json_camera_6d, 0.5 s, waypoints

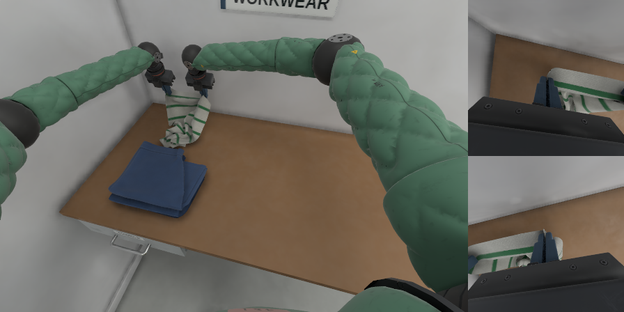R -135 -280 978, 7 40 91, 97 19 -16, 3. L -308 -301 998, 8 40 91, 97 19 -17, 3. Base. Head -10 48. Camera 1511, 0 -66 -75
{"right": {"position": [-0.135, -0.280, 0.978], "rotation": [0.237, -0.895, 0.378, 0.969, 0.191, -0.157], "gripper": 0.003}, "left": {"position": [-0.308, -0.301, 0.998], "rotation": [0.242, -0.895, 0.376, 0.967, 0.191, -0.168], "gripper": 0.003}, "base": [0.000, 0.000, 0.000], "head": [-0.175, 0.836]}

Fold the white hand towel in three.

{"right": {"position": [-0.119, -0.337, 0.877], "rotation": [0.238, -0.893, 0.381, 0.969, 0.189, -0.162], "gripper": 0.000}, "left": {"position": [-0.299, -0.366, 0.903], "rotation": [0.241, -0.894, 0.378, 0.968, 0.190, -0.166], "gripper": 0.001}, "base": [0.000, 0.000, 0.000], "head": [-0.174, 0.836]}
